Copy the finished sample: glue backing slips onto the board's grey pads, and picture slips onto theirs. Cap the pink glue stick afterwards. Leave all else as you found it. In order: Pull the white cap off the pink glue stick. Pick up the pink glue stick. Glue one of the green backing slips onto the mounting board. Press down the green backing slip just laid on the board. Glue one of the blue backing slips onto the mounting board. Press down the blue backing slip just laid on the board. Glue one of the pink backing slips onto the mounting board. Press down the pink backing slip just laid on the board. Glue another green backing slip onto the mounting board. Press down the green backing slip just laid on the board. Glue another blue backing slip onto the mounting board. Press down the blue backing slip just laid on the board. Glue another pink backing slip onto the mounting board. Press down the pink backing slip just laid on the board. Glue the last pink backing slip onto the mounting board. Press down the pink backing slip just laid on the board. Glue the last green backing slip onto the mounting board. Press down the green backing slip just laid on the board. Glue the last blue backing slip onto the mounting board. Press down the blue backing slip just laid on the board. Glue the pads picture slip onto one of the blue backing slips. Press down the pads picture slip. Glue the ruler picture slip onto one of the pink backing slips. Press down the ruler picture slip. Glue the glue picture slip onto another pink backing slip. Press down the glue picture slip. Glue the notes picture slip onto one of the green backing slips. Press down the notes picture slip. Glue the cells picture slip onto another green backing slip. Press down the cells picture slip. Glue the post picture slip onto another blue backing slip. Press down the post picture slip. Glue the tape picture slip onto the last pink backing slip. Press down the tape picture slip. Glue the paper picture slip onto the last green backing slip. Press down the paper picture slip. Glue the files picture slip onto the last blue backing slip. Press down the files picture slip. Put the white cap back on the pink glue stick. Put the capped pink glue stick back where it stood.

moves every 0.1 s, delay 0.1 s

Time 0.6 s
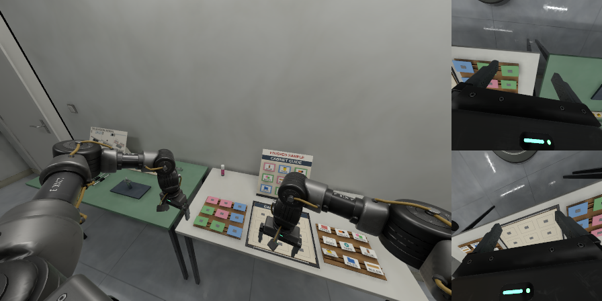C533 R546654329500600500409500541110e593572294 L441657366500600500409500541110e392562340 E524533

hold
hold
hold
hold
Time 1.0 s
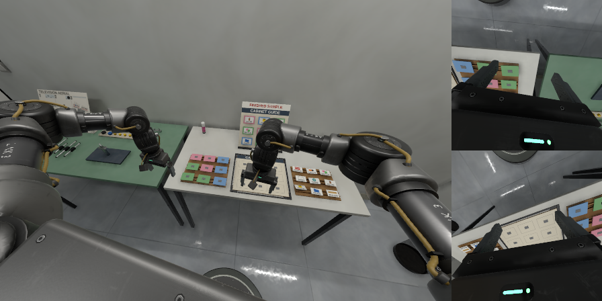C547 R533649336500600500404500529110e583568308 L424652359500600500404500529110e379557327 E516546

hold
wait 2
B502500499
B509500493
B521500484
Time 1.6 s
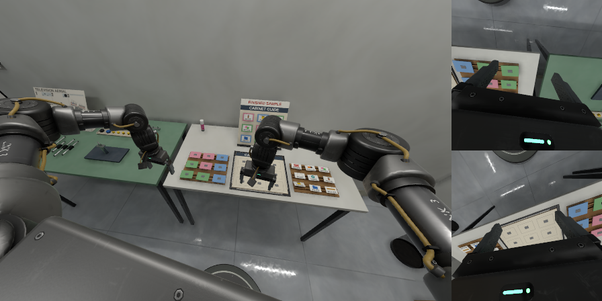C547 R532649336500600500404500529110e583567308 L423652359500600500404500528110e379557327 E516547

B534499473
R503503504 L504502505 B546498464
R504503505 B554498457
B561497454
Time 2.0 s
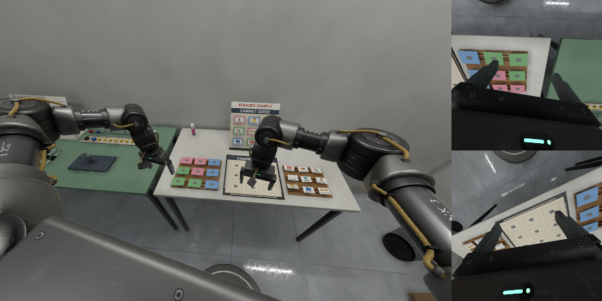C547 R533649337500600500404500529110e584567309 L424651359500600501404500528110e380557328 E516547

B566497449
R501499499 B568497448
B567497449
B564497451
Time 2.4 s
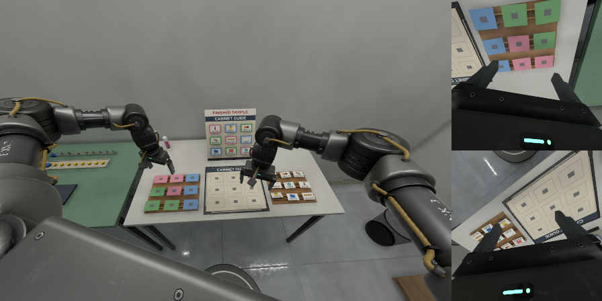C547 R533649336500600500404500529110e584567308 L424652359500600500404500528110e379557327 E516547

B557497456
R500499497 B549498463
B538499471
B526499481
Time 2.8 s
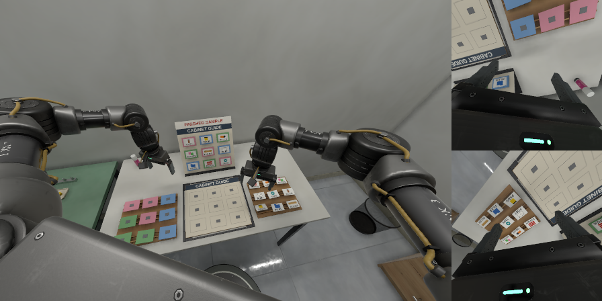C548 R533649335500600499404500529110e583567307 L423652358500600500404500528110e378557326 E516547

L498498496 B513499489
R497498497 L497498496
hold
hold
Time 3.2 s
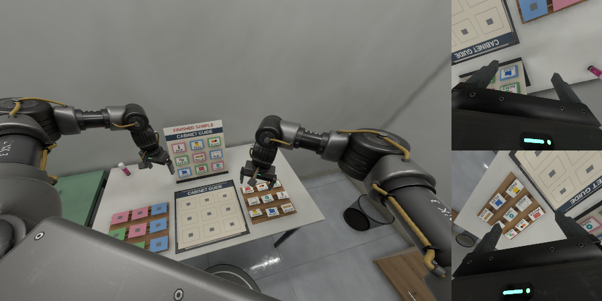C548 R532649336500600500404500529110e583567307 L423652358500600500404500528110e378557326 E516547

hold
hold
hold
hold
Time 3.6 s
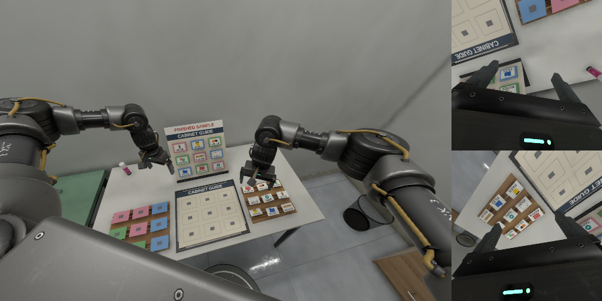C547 R532649336500600500404500529110e583567308 L423651359500600500404500528110e378557327 E516547

hold
hold
hold
hold
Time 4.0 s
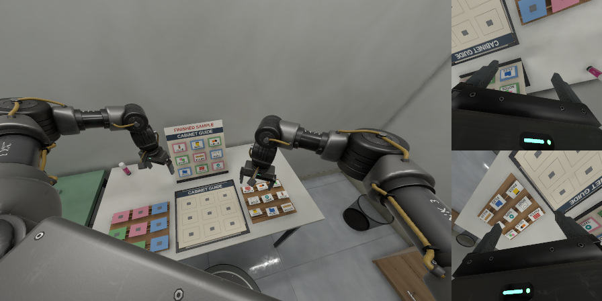C547 R532649336500600500404500529110e583567308 L423651359500600500404500528110e379557327 E516547

R503497500502499503460 L500487500 B500500500
R505493498504498507460e528498493 L500473500
R509489496507497512460e545494488 L500455500e495471496
R512486495508496516500e555496482 L500446499500500500460e498459496
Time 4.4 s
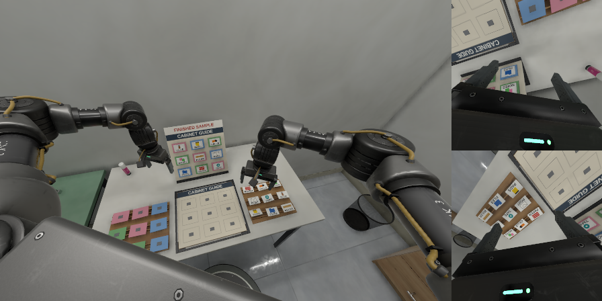C547 R533648336497600502404496527110e588567307 L423647359500600500404500528110e378555326 E516547

R514485495509496518500e560502475 L495447501501501500460e495457491
R514484495509496519500 L485457504501501500460e492468488
R513484496510496519460 L468475509502502499460e483486481
R512482496510495519468 L452490514503503499500e476500476
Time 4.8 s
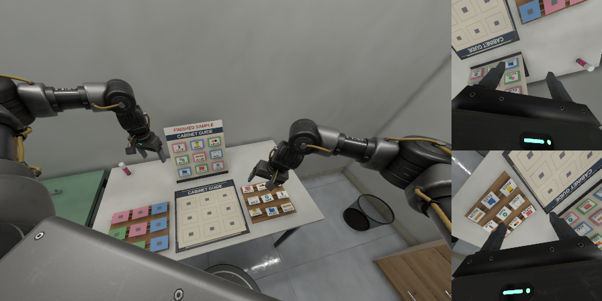C547 R537643334475596513406473521082e607567299 L421629360500600501404500529078e375541323 E516547

R511482496510495518500 L441499516504504498500e473507472
R512482495510496518500 L438500518505505498500
R514482494509496518500 L438500518505505498500
R515482494509496518500 L440500518506504499500
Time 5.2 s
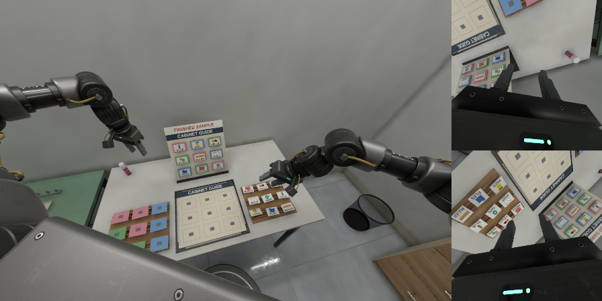C547 R542636333453585523414450510050e627572284 L401626365503600506406501534052e366542313 E516547

R514481495510495518500 L441499518506504499500
R514482495510495519500 L439500519506504499500
R513481495510495519500 L439500519505505499500
R514481495510496518500 L440501519505504499500
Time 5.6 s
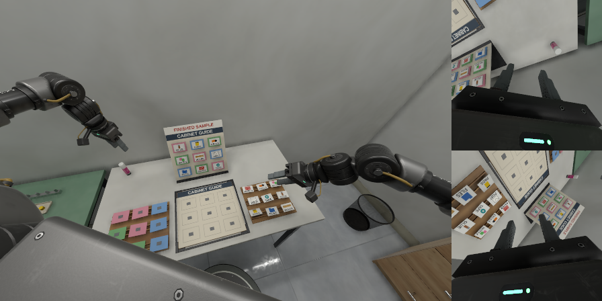C547 R547629331433568529428431498050e639578268 L379626372506599512408501539052e360546306 E516547

R515480495510496518500 L444505520505504499500
R516480494510496519500 L452510522504503499500
R516480494509495519500 L468515521503502500500
R516481494510495519500e509506473 L484516519
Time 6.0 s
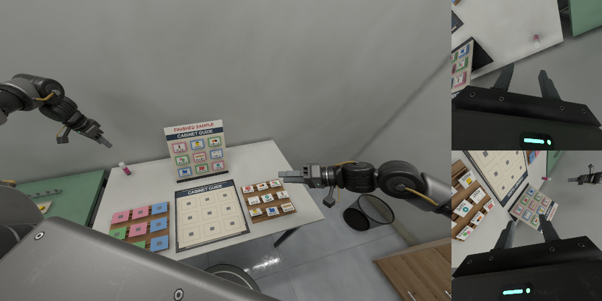C547 R553621328418547533446417484050e646582254 L358628379510598517410501544052e362547309 E516547

R515480494510495518500e506507477 L495513512
R516480493510496518500e504509479
R515480492509496518500e502510483
R515482492509496517500
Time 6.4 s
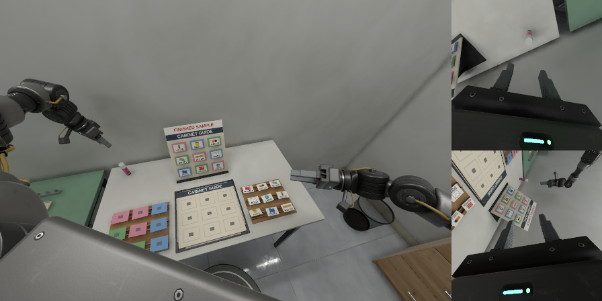C547 R559614326408522532468410470050e648585244 L353632384509598518410500545052e366549314 E516547

R512485494507497514500
R509490497505498510500 L501500501
R505495499
R501498500501499502500
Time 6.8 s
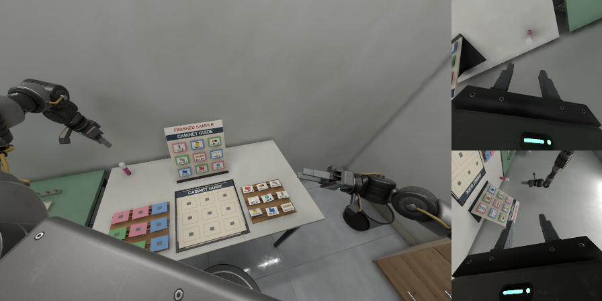C547 R564608324404502529486409461050e648588240 L354632384509598519410500544052e366549314 E516547

R500499499
hold
hold
hold
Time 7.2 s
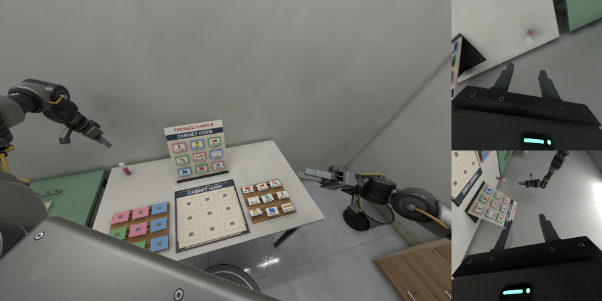C547 R564608323404500528488409460050e648588240 L354632385509598519410500544052e366549314 E516547

hold
R500503500e500504500 L500504500e500504500
R500510500e500510500 L500510500e500510500
R500518500e500518500 L500518500e500518500
R500525501e499524500 L500524500e500523500
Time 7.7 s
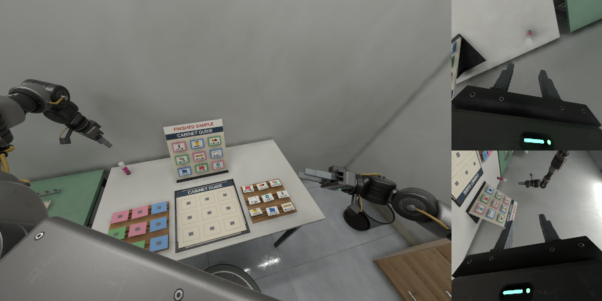C547 R564608324404500528488409460050e648588240 L354633385509598519410500544052e366548314 E516547

R500529501e499526501 L500529500e500526500
R500529500e499526500 L500529500e500526500
R500526499e500524500 L500526500e500525500
R500523499e500524500 L500523500e500524500
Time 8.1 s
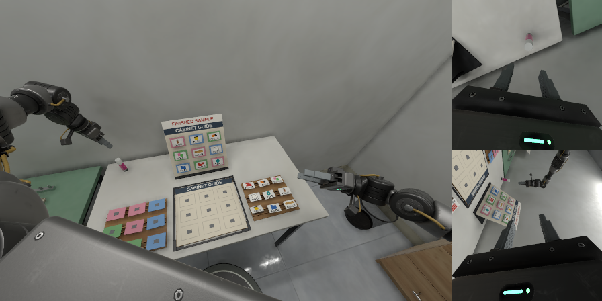C547 R564610324404500528488409460050e648588240 L354634384509598519410500544052e366549314 E516547

R500522500e500524500 L500522500e500524500
R500524500e500524500 L500524500e500524500
R500525500e500525500 L500525500e500525500
R500525500e500525500 L500524500e500525500
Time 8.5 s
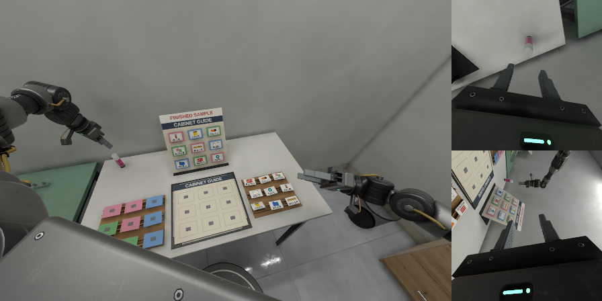C547 R564609324404500528488409460050e648588240 L354634385509598519410500544052e366549315 E516547

R500524500e500525500 L501523500e500525499
R500523499e500524500 L500523499e499524499
R500520499e501522499 L500520499e499522499
R500513500e501517499 L500513500e500516499
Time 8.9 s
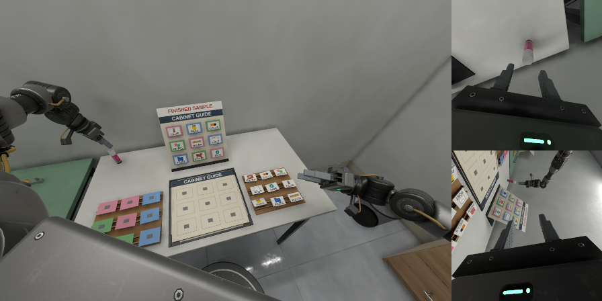C547 R564609324404500528488409460050e648588240 L354634384509598519410500544052e366549314 E516547

hold
L500501500
hold
hold
